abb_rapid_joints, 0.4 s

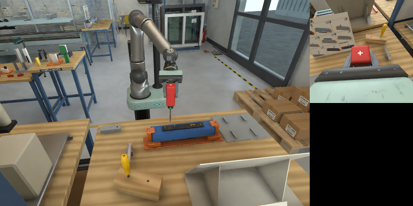R joints 24 -1 51 120 -68 32 -91, 544 139 302, 80 -14 -58, -17 -98 0, 42. Torso joints 481. Base. Camera 1235 -1 716, -83 8 -54, 12 99 -4
MoveAbsJ [24.2,-1.0,51.5,119.6,-68.1,31.6,-90.8], vmax, fine, tool0;
g_MoveTo 41.8;
Set_torso [481.5];
Set_base [0.0,0.0,0.0];

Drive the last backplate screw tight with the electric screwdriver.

MoveAbsJ [23.8,1.7,51.2,121.5,-74.6,37.9,-80.3], vmax, fine, tool0;
g_MoveTo 1.3;
